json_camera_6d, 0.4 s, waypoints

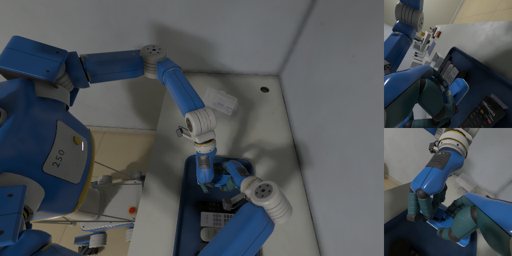R 102 176 621, -32 51 80, -1 -84 54, 33, tips 15 23 124, 21 72 125, 4 71 125. L 63 172 621, 32 51 80, 9 -85 52, 12, tips 17 -28 107, 18 -65 108, 6 -44 68. Base. Camera 719, -3 -54 -84
{"right": {"position": [0.102, 0.176, 0.621], "rotation": [-0.949, -0.164, -0.271, -0.008, -0.843, 0.537], "gripper": 0.033, "thumb": [0.015, 0.023, 0.124], "index": [0.021, 0.072, 0.125], "middle": [0.004, 0.071, 0.125]}, "left": {"position": [0.063, 0.172, 0.621], "rotation": [-0.943, 0.094, 0.320, 0.089, -0.852, 0.515], "gripper": 0.012, "thumb": [0.017, -0.028, 0.107], "index": [0.018, -0.065, 0.108], "middle": [0.006, -0.044, 0.068]}, "base": [0.000, 0.000, 0.000]}

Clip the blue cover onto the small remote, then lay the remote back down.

{"right": {"position": [0.102, 0.176, 0.621], "rotation": [-0.949, -0.164, -0.271, -0.008, -0.843, 0.538], "gripper": 0.018, "thumb": [0.017, 0.047, 0.117], "index": [0.021, 0.058, 0.122], "middle": [0.004, 0.060, 0.121]}, "left": {"position": [0.060, 0.172, 0.622], "rotation": [-0.951, 0.082, 0.300, 0.091, -0.849, 0.521], "gripper": 0.000, "thumb": [0.018, -0.032, 0.105], "index": [0.019, -0.061, 0.107], "middle": [0.006, -0.044, 0.067]}, "base": [0.000, 0.000, 0.000]}
